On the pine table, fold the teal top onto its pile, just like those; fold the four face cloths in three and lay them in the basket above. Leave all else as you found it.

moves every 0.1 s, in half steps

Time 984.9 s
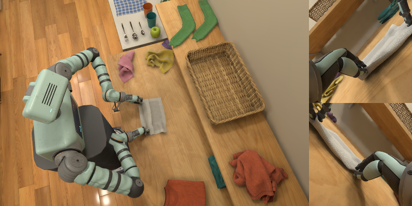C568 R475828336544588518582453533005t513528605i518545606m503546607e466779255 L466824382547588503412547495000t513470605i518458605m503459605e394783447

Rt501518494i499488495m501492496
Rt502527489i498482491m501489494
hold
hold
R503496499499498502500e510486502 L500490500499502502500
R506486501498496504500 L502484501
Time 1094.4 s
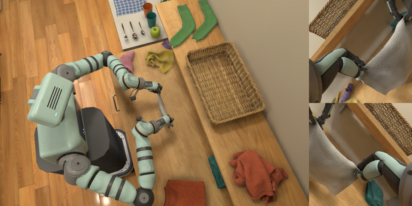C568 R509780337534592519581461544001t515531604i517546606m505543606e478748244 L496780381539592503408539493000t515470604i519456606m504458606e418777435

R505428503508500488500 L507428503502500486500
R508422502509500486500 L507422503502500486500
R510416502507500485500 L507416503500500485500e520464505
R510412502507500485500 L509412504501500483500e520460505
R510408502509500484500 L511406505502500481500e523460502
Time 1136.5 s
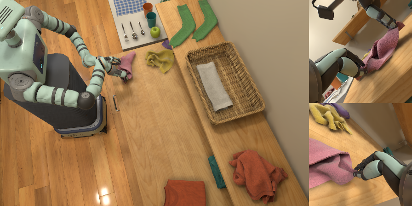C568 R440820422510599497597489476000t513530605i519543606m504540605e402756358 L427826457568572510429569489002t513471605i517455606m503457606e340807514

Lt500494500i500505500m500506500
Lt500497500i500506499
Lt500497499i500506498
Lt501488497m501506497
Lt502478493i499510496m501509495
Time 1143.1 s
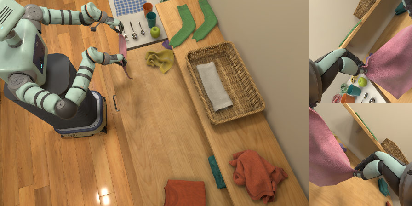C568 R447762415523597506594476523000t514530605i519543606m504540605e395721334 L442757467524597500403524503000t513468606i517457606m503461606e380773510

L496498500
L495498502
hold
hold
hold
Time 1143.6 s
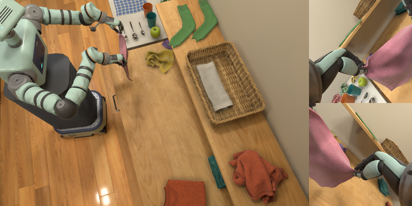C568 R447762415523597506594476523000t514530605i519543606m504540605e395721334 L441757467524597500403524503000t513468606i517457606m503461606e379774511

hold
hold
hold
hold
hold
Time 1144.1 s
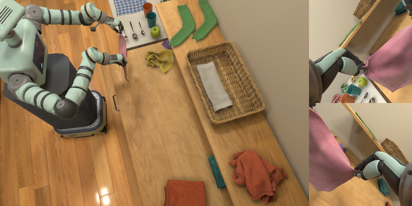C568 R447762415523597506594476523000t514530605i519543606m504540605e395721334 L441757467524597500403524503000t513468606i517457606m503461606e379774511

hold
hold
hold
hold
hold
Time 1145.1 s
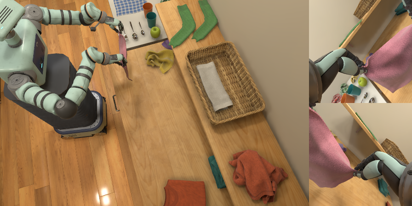C568 R448761415523597506594476524000t514530605i519543606m504540605e395721334 L441757467525597499403525502000t513468606i517457606m503461606e380774510

B510481504
B513475505
B516468507
B519461508
B522456509
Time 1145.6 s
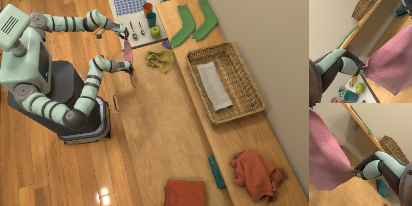C568 R459762402523597506594476526000t514530605i519543606m504540605e407721321 L451757454524597500403524500000t513468606i517457606m503461606e387774497

B525451511
B527447512
B529443512
B530441512
B531439513
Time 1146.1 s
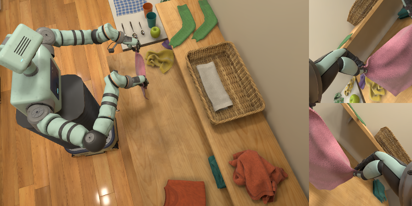C568 R477762382523597507592476530000t514530605i519543606m504540605e430721298 L467757434524597501403524496000t513468606i517457606m503461606e402774473

B532438513
B532438513
B531439513
B531440513
B530442512
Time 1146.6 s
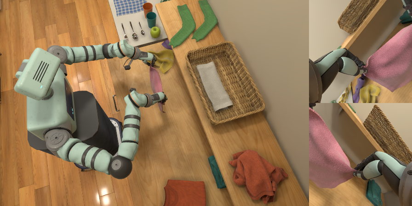C568 R502762357522597509591476535000t514530605i519543606m504540605e457721273 L490757408524597503403524491000t513468606i517457606m503461606e421774446

B528445512
B526449511
B523454510
B520459509
B518465507
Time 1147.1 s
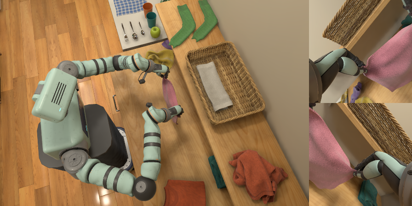C568 R521762340522597510589476538000t514530605i519543606m504540605e480721254 L506757391524597504404524487000t513468606i517457606m503461606e437774425

B515472506
B511478505
B507485503
B504492502
hold
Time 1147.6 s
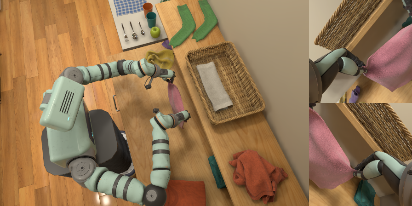C568 R527762335522597510589476540000t514530605i519543606m504540605e489721247 L512757385524597504404524486000t513468606i517457606m503461606e443774418

hold
hold
hold
hold
hold
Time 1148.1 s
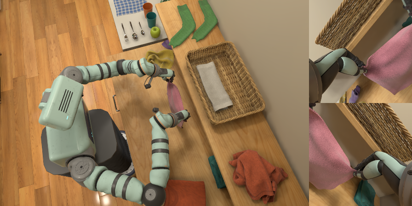C568 R527762335522597510589476539000t514530605i519543606m504540605e489721247 L512757385524597504404524486000t513468606i517457606m503461606e443774417

hold
hold
hold
hold
hold
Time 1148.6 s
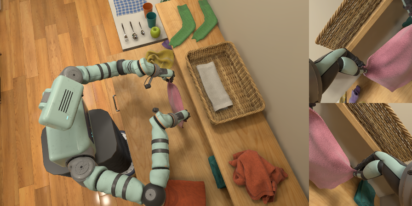C568 R527762335522597510589476540000t514530605i519543606m504540605e489721247 L512757386524597504404524486000t513468606i517457606m503461606e443774417

hold
hold
hold
R504508502499500502500 L505510503499500502500
R512520503 L514524504
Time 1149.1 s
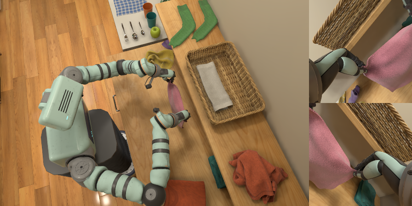C568 R528762335521597510589477540000t514530605i519543606m504539605e490722247 L513758386523597504404524486000t513468606i517457606m503461606e443774417

R514526502499500502500 L514530504498500504500
R512526503499500502500 L512530503
R508528502499500502500 L508530502499502502500
R504528500 L504530502
R501528498 L502530501
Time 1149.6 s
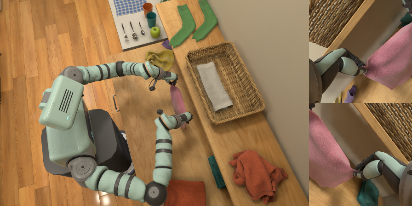C568 R531772336519598509589479540000t514530605i519543606m504539605e491727248 L516769387521598503403521486000t513468606i517457606m503461606e441778418

R499530497 L501534498
R496530498 L497534497
R491532496501498498500 L491532496501500498500
R479530493501498494500 L477530492501500494500
R468530488503500493500 L466532489502500492500
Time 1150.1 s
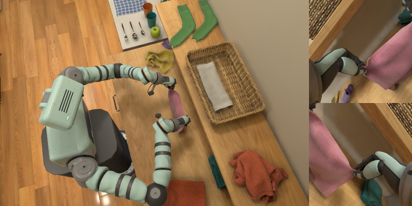C568 R529781334522597510588476540000t514530605i519543606m504539605e491733247 L514779385524597503404524486000t513468606i517457606m503461606e435784418

R460528486503500493500 L459530488502500492500
R458528485503500493500 L458530487501500494500
R458530487503500495500 L459530488500500496500
R458530487502500496500e497520492 L460530486502500496500
R458530487e497520492 L457528484502500496500
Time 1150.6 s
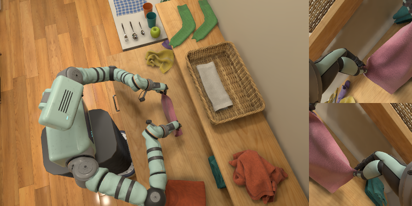C568 R518790331527595512587470539000t514530605i519543606m504539605e490739243 L503787382530595505406530487000t513468606i517457606m503461606e424793419

R456528486501500498500e496522494 L454528485
R454528485e496524494 L456528486
R456528486e496528494 L458528487500500500500
R458530485e496526498 L458530487
R460530486 L460530486499500502500
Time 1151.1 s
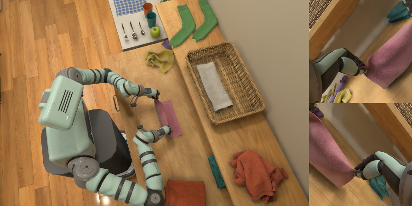C568 R506799327528595513587469539000t514530605i519543606m504539605e489746241 L491796378530595504406531487000t513468606i517457606m503461606e414800419

R462530487498500504500 L464530488498500504500
R464530488497500505500 L464530488499500506500
R466530489497500507500 L466528489499500506500
R467528491497500507500 L467526489499500506500
R468524492497500505500 L471524491498500508500
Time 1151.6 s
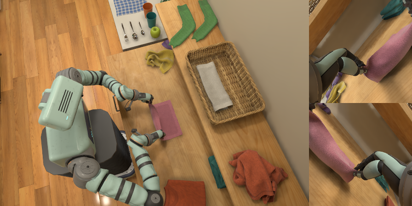C568 R497808324523597511588475540000t514530605i519543606m504539605e488753240 L482805375525597504404526486000t513468606i517457606m503461606e405805418

R473520492496500505500 L473522492498500510500e484506497
R477520494497500507500 L475520493499500513500
R478518494497500507500e500506504 L478518494500500515500
R478516494497500507500e500504504 L481516493497500516500
R483512494497500505500e499506502 L485512495498500514500
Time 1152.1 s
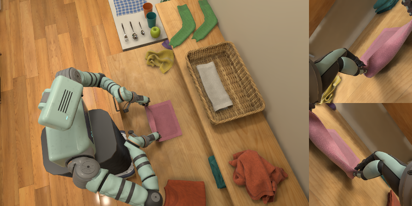C568 R491813322517598508590481540000t514530605i519543606m504539605e487756241 L476810373514599502402514486000t513469606i517457606m503461606e402807415

R488506497498500504500 L490506498
hold
hold
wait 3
L500498500
hold
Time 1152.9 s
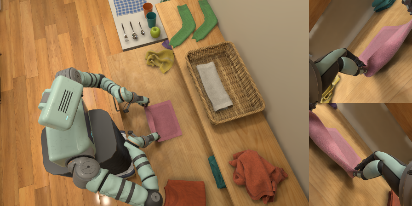C568 R490814322516599507590483540000t514530605i519543606m504539605e487757241 L476812373511599502402511486000t513469606i517457606m503461606e402808414

hold
hold
R508494502 L507494503498500504500
R517492506 L515492505
R521492507 L522492506499498506500
R523492508 L523492506499500506500
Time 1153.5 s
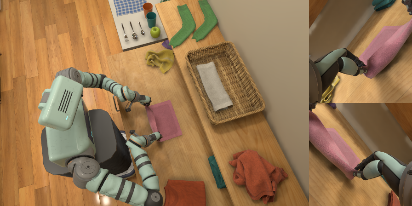C568 R493813323516599507590483540000t514530605i519543606m504539605e487755241 L479811374507600501401507486000t513469606i517457606m503461606e405807413

R523494506 L525494507499500506500
R523496506 L524496509498500508500
R523500508501500498500 L528498511499500511500
R523504508 L531504510499500513500
R523506506501500498500e504496506 L532508508499500513500
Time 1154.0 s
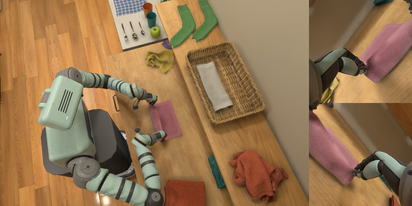C568 R500814325516598507590482540000t514530605i519543606m504539605e488754242 L487811376498600500401498486000t513469606i517457606m503461606e413805411

R523506506502500496500e503496508 L529508509499500513500
R523510508502500496500 L529510509498500514500
R521512507502500496500 L527514508498500514500
R517514506502500496500 L525518507498500514500
R515516505503500495500 L523520508497500516500
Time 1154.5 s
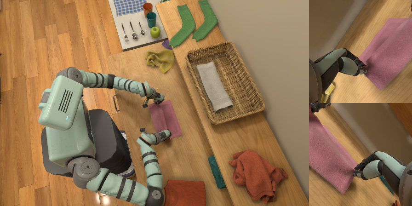C568 R507817327519598508589479540000t514530605i519543606m504539605e488755243 L495816378484599498402483486000t513469606i517457606m503461606e421801410

R512518503503500495500 L517520506497500516500
R508518502502500496500 L515520505499500513500
R505516503503500495500 L511522505499500511500
R504516502503500495500 L507520503498500510500
R502514501503500495500 L505520503498498510500
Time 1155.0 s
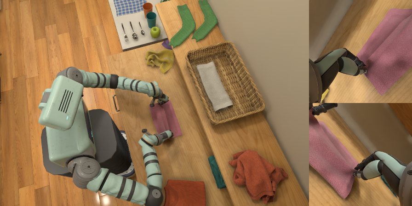C568 R510823328523597510588475539000t514530605i519543606m504539605e487760244 L498822379471595496405470487000t513469606i517457606m503461606e426799408

R502512501 L504518502498500508500
L502508501500500504500
R498500499501500498500
L498496499500500500500
R497496501
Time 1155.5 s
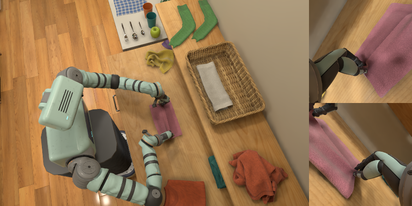C568 R511825328525596511588472539000t514530605i519543606m504539605e487762244 L499825380466594495407466487000t513469606i517457606m503461606e427798407

Rm500494496 L497498501t502472487
R499496502t500518492i498489495m500500498 L499498502t501480492i499510496m501503497
R502498501499500502500t499502498i499506500m500512500 L502498501t500498497i501494500m500490499
R502498501t498490500i499514500m500516501 L502498501t499510499i501484501m500485500
R502496501t498488500i499518500m500517501 L502498501t499513499i501485499m500482500
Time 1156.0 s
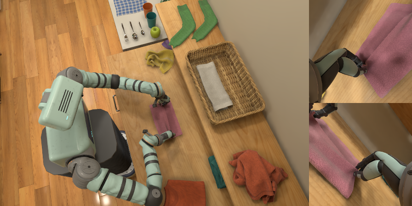C568 R511825328524596511588473539007t514529604i518549606m504549604e487762244 L500825380466594495407466487005t513469604i517451606m503453605e428798407

R501496503499500502500t499488500i499513499m500511501 L502496501i500488499
R501496503t500495500i500505499 L502496501t500505500i500496499m500494500
R501498503499500502500 L502496501
R502498501i500499500 L502498501i500501500
R502496501499500502500 L502498501
